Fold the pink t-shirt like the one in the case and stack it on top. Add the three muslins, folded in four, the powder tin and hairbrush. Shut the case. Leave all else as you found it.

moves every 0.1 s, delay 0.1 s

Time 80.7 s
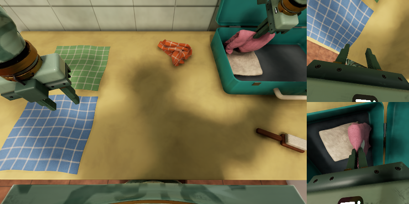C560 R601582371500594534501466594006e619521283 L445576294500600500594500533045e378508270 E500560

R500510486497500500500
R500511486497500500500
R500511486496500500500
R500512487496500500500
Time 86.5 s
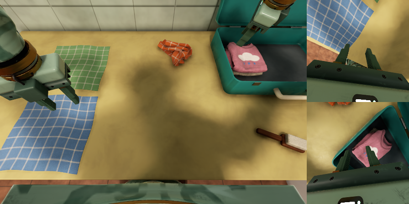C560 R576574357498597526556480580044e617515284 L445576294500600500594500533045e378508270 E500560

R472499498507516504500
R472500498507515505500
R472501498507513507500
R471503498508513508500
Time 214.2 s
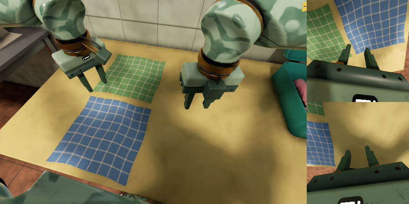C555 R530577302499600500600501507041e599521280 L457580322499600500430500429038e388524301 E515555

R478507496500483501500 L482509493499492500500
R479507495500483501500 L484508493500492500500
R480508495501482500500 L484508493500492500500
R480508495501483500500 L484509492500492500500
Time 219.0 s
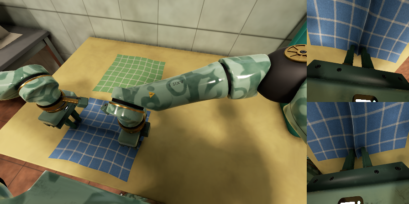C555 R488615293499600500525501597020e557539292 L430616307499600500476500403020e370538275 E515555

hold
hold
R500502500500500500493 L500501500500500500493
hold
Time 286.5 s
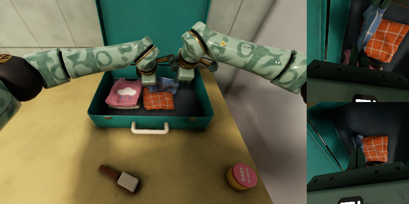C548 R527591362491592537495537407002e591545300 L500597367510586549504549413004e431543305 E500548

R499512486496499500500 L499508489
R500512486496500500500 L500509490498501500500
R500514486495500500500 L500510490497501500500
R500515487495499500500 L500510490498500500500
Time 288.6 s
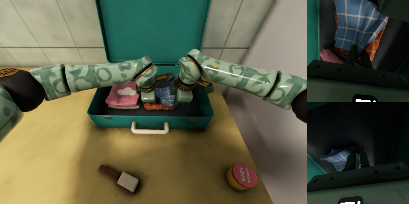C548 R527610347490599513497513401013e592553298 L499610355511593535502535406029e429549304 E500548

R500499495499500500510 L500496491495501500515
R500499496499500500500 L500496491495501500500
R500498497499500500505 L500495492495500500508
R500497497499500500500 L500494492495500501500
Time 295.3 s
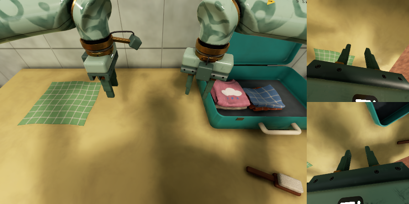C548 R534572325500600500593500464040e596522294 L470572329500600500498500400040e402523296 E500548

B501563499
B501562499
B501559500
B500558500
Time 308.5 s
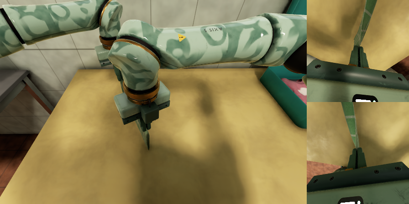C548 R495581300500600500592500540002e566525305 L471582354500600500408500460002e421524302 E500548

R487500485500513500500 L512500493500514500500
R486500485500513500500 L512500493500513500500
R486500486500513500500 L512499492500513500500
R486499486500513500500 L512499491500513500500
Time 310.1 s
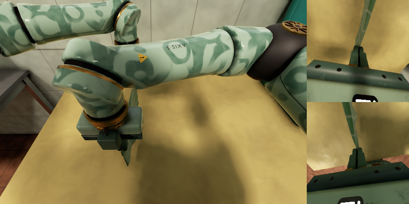C548 R483581288500600500600500501002e553528305 L482582347500600500400500500002e426523303 E500548

hold
hold
hold
hold
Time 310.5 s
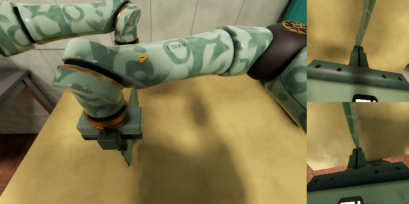C548 R483581288500600500600500501002e553528305 L482582347500600500400500500002e425523303 E500548

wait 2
R503505499500500501500 L503505499500500501500
R505511499500500502500 L505511499500500502500
R507513500500500502500 L508513500500500503500
R508511500500500502500 L509512500
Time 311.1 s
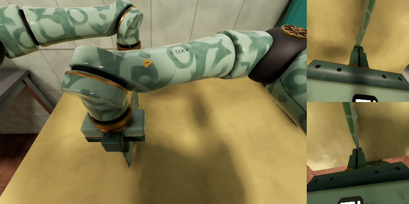C548 R484584288498600500600502501002e556531305 L484585347498600500400498499002e429524304 E500548

R510510499500500502500 L509510499501500502500
R511509499500500502500 L510508499501500502500
R512508499500501502500 L512507500
R513507499500500502500 L513508500500500502500
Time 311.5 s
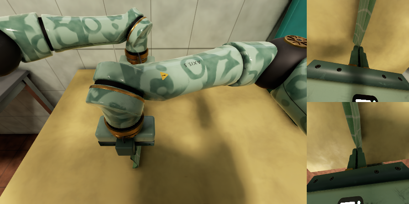C548 R489589288495600500600505501002e562535306 L488590347495600500400495499002e434527305 E500548

R513508500500500502500 L513508499
R513509500 L513509499500500502500
R512509499500500501500 L512510500
R512510499500500502500 L513510500501501501500
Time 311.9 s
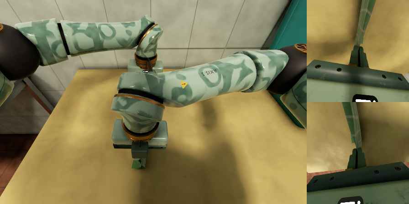C548 R494592288493600500600507500002e568538306 L493593347493600500400493499002e439528306 E500548

R513510499 L513510499501500502500
R513510499499500501500 L513511499500500502500
R513511499500500502500 L513511500
R512512500500500502500 L513511500501500501500
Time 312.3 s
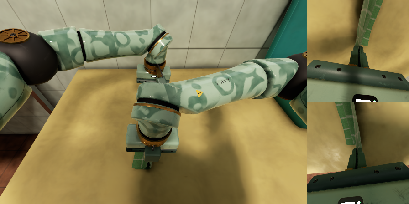C548 R500598288490600500600510500002e577542304 L500599347490599500401490499002e449532306 E500548

R512511500 L513511499501500502500
R513511499500500501500 L512511500
R513511499 L513512500500500501500
R513512499500500501500 L513512499
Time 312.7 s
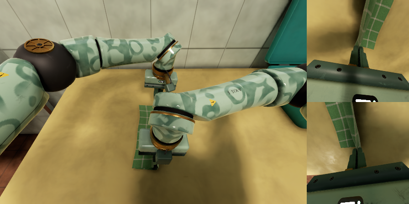C548 R505602288488599500599512501002e582545303 L505604347488599500401488499002e454535305 E500548

R513512500 L513511499
R512512499500500501500 L513512499501500501500
R511511499 L511512500
R510510500 L510510500
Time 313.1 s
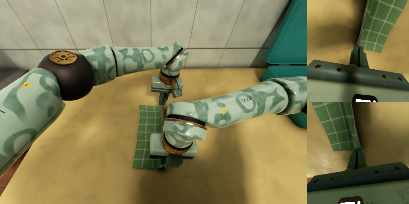C548 R511609288487599500599513501002e590549299 L511610347487599500401487499002e464541303 E500548

R508509500 L508509500
R507509499 L507509500
R506508499 L506509499
R505507499 L505507499
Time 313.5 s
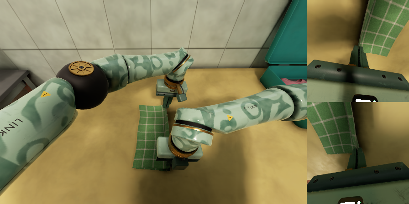C548 R515613288487599500599513501002e594551298 L515614347487599500401487499002e469544301 E500548

R503504499 L503504500
hold
hold
hold
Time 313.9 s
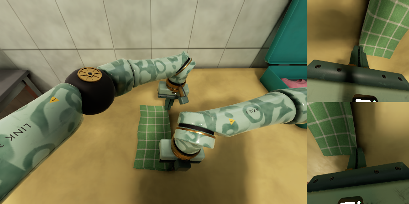C548 R516615288487599500599513501002e594552297 L516616347486599501401486499002e471545300 E500548

L500499500499500500500
R500500500500500500513 L500499499499500500513
R503499500 L503499499
R506498500500500499517 L506499500500500499520
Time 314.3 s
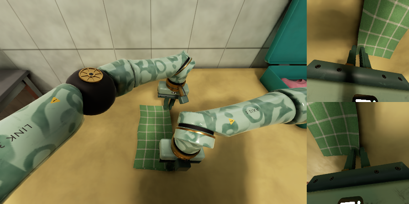C548 R517615288487599500599513501015e595552297 L516616347487599500401487499015e472545299 E500548

R506498500500500498500 L507498499500500498500
R504497500500500498505 L505496500501500498505
R502493500500500498500 L502493500501500497500
R501489499500500497500 L501488499500500497500
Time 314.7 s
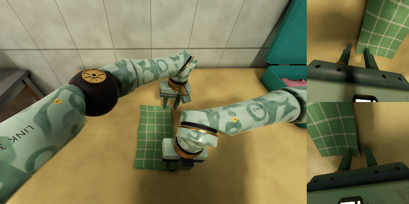C548 R519613288490599500599510501036e596550297 L518614348490599500401490499036e472545300 E500548

R501483499500500497500 L501482499500500497500
R501479499500501497504 L500478500500500498504
R501479499500502497500 L500478500500499498500
R501481500500504498500 L499481499500496498500
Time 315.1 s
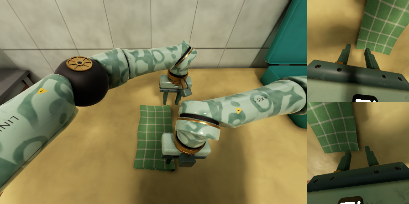C548 R519606288493600500600507500040e594545298 L519607348493600500400493499040e469541301 E500548

R502484501500509498500 L494484498500490498500
R505487502500515498500 L488485497500485498500
R508488504499518499500 L481487496500483499500
R510489505499518499500 L475487494500482499500
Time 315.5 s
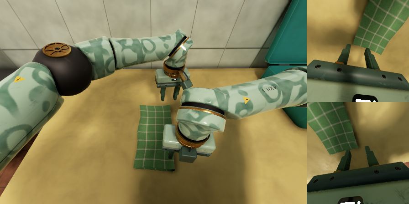C548 R521598289496600501598504479040e595541298 L514599347496600500402496478040e458535304 E500548

R512490506500518498500 L471488493500482499500
R512491507500518498500 L468489492500482499500
R512491508499518499500 L468490491500482499500
R512492508499518499500 L470491491500482499500
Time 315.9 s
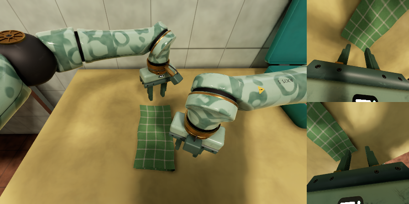C548 R527594292498600500588502452040e600540296 L500595343499600500412499452040e440531306 E500548

R510495509500517498500 L474493491499482499500
R508496509500518498500 L477495490499482499500
R504497509500518499500 L483498490500482499500
R501499510500518500500 L489499489500482500500
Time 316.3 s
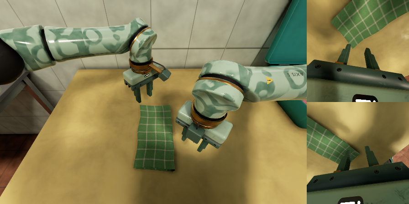C548 R530592296500600500571500430040e603540294 L491592339501600501429501430040e427531305 E500548

R499501511500518501500 L493501488499482500500
R498501511499518501500 L494502487499482499503
R496502512499517501500 L494502486499482499500
R494503514500517501500 L494503485499482499500
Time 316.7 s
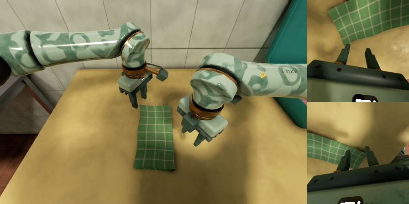C548 R529593302498600499549500413040e602542295 L488593333502600500452501412043e421533303 E500548

R493504516500518501500 L495505483499482499500
R493505516500518501500 L496506482499482499500
R491506517500518501500 L497507481499482499500e489514496
R489507518500518501500 L497508481499482498500
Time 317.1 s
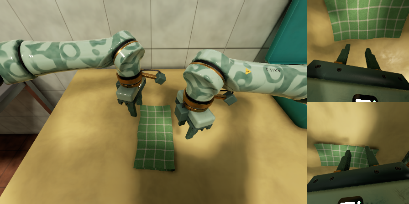C548 R526596309497600499523500403040e599546296 L486596326503600500478501402043e416538302 E500548

R488508518500518501500 L498510480499483498500
R488508517500516501500 L499510481499484499500
R493506511500510501500 L500506488499490500500
hold
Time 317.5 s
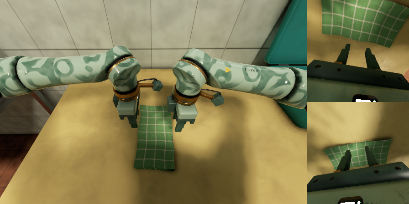C548 R522599316495600499501499400040e594550298 L485600319505600500500500400043e413543301 E500548

L500499499500500500500
R500499499
R499501499 L500500500500500500504
R498510500 L503505499
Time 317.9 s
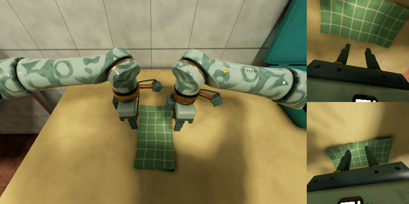C548 R522600317495600499500499400040e594550298 L485600319505600500501500400047e413543301 E500548

R496519500 L506510498
R495522499500500501500 L507511498500500499500
R495520499 L506511498500500499505
R496517500501500501500 L505510498
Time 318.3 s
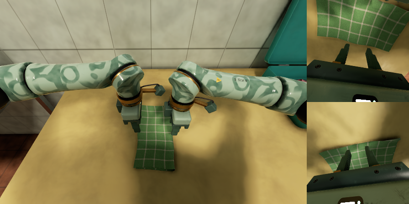C548 R520609317494600499501499400040e592556297 L488605318506600500501500400052e415547301 E500548

R497515500 L504509498500500499500
R498513500 L503508499
R499510499 L502507500
R499508499 L501506499
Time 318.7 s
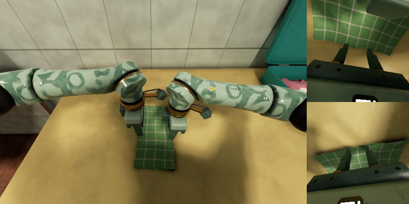C548 R519615317494600500500500400040e591559297 L489609318507600500501500400052e416549301 E500548

R500507499 L501506499501500501503
R500505500500500499500 L501506500
R500503500 L500505500500500501500
hold
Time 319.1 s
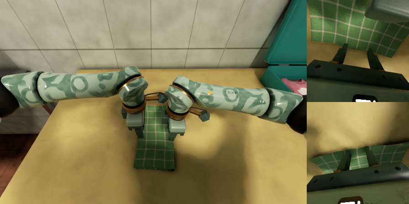C548 R519617317495600500501500400040e591561296 L490612318506600500501500400055e417550301 E500548

R500501499 L500500499
hold
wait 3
R500501499500500500493
hold
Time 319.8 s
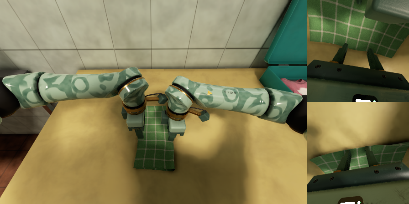C548 R519617317495600500501500400040e591561297 L490612318505600500501500400055e417551301 E500548

hold
hold
R500501499499500500493
hold
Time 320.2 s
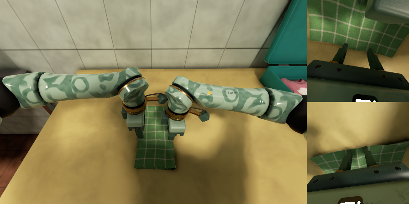C548 R519617317495600500501500400026e591561297 L490612318505600500501500400055e417551301 E500548

hold
hold
R501501499500500500493
hold
hold
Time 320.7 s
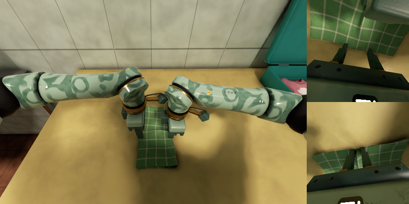C548 R519617317495600500501500400019e591561297 L490612318505600500501500400055e417551301 E500548

hold
R500501499500500499493
hold
hold
hold
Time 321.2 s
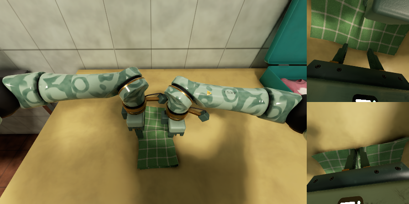C548 R519617317495600500501500400013e590560297 L490612318505600500501500400055e417551301 E500548

R500501499500500500496
hold
R501501499500500500497
hold
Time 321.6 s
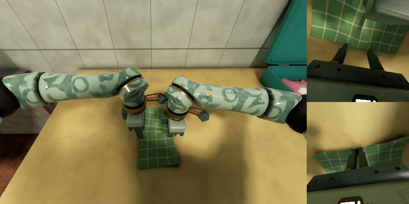C548 R519617317495600500501500400002e590560297 L490612318505600500501500400055e417551301 E500548

hold
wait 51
R500496500
R500492500
R500489499
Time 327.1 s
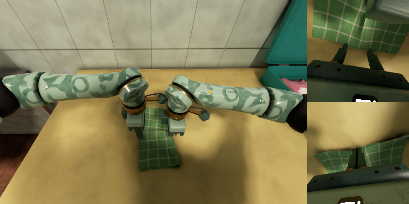C548 R519615317495600500501500400002e591559297 L490612318505600500501500400055e417551301 E500548

R501488499
R500488500
R500488500
R500488499
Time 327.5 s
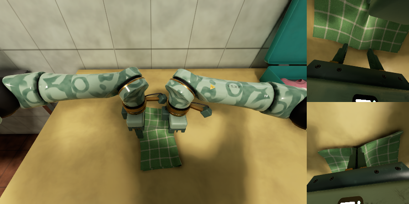C548 R519610317495600500501500400002e591557298 L490612318505600500501500400055e417551301 E500548

R500489499
hold
R500498500
hold
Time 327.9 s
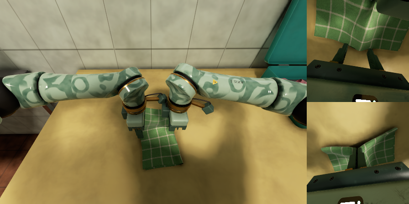C548 R519608317495600500501500400002e591555298 L490612318505600500501500400055e417551301 E500548

hold
hold
L503502497500500500496
L506505495500500500493
L506506495
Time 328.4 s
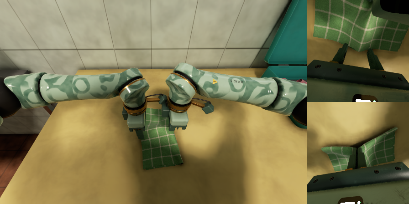C548 R519608317495600500501500400002e591555298 L491613317505600500501500400048e418551301 E500548

L504506497
L502506499
L500505499
L500505499
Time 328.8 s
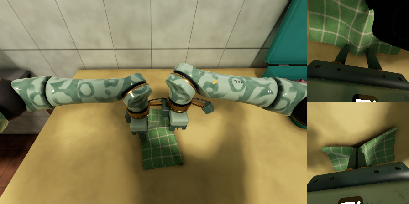C548 R519608317495600500501500400002e591555298 L492616316505600500501500400048e419553301 E500548

L500505500
L500505500
L500504499
L500502499
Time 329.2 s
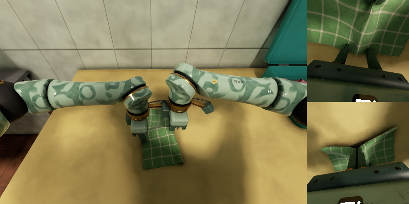C548 R519608317495600500501500400002e591555298 L492618316505600500501500400048e419554301 E500548

hold
L500502499
hold
L500502499500500500491
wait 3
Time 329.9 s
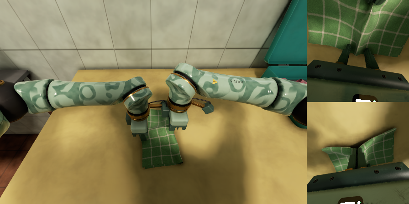C548 R519608317495600500501500400002e591555298 L492618316505600500501500400039e419554301 E500548

L500502499500500500492
hold
hold
L500502499500500500492
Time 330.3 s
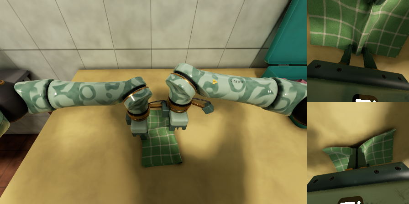C548 R519608317495600500501500400002e591555298 L492618316505600500501500400031e419554301 E500548

hold
hold
hold
L499502499500500500492
hold
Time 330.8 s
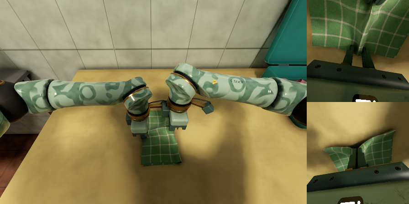C548 R519608317495600500501500400002e591555298 L492618316505600500501500400015e419554301 E500548

hold
hold
L500502499499500500493
hold
hold
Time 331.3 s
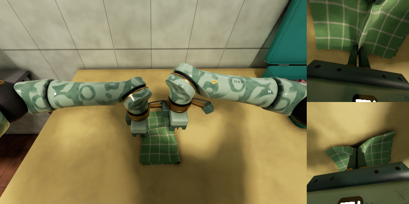C548 R519608317495600500501500400002e591555298 L492618316505600500501500400007e419554301 E500548

hold
L500502499500500500495
hold
hold
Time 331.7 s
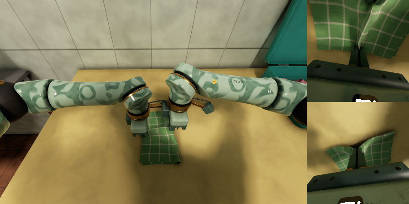C548 R519608317495600500501500400002e591555298 L492618316505600500501500400003e419554301 E500548

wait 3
R501495500 L499489499
R502491500500500501500 L499476500500501499500
R502487500 L499469500
R501485500500500501500 L499469500500500499500
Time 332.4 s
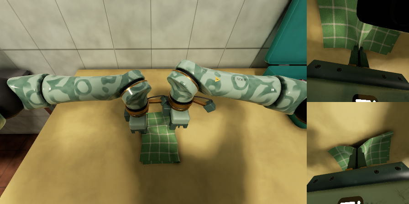C548 R519605317494600500501500400002e592554298 L492611316506600500500500400003e418552301 E500548

R501483501500500501500 L499470502501500499500
R501480503501500501500 L499471504502500499500
R501476505502500502500 L500470506502500499500
R500473506503501501500 L500470508502500499500
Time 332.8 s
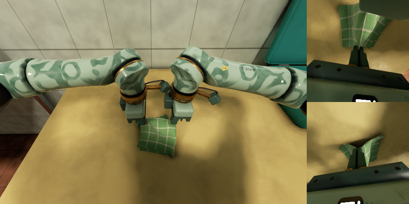C548 R520595319492600502501502400002e593549298 L492596318508600503501503400003e417542302 E500548

R500471509503501501500 L500471509502500499500
R500470510502500501500 L500471511503500499500
R500471510502500501500 L500472511503500499500
R500471511503500501500 L500472511503500499500
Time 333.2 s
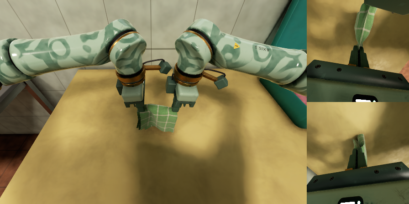C548 R520584322491599505500505400002e593543299 L492585322510599506501506400003e417537302 E500548

R500472512503500500500 L500472512
R500474513503501500500 L500472513503500500500
R500474514503501500500 L500473514504500500500
R500474515503500500500 L500474515503499500500
